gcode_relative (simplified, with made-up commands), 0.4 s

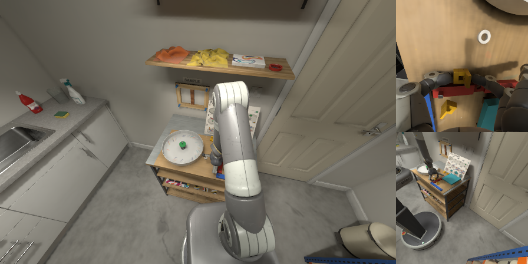R 497 -27 859, 16 -6 -99, 94 -30 17, 42, tips 0 -34 158, 30 125 157, 0 31 160, -30 125 157. Base. Camera 19 150 1760, 67 -6 -74, -9 -100 0

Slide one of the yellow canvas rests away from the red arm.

G91 G1 X0.2 Y0.2 Z-0.5 A0.0 B-0.2 C0.0 S39.5
M100 (thumb) 0.0 1.9 -0.3
M100 (index) 0.0 0.4 -0.4
M100 (middle) 0.0 -0.4 -0.2
M100 (ring) 0.0 -0.1 -0.5
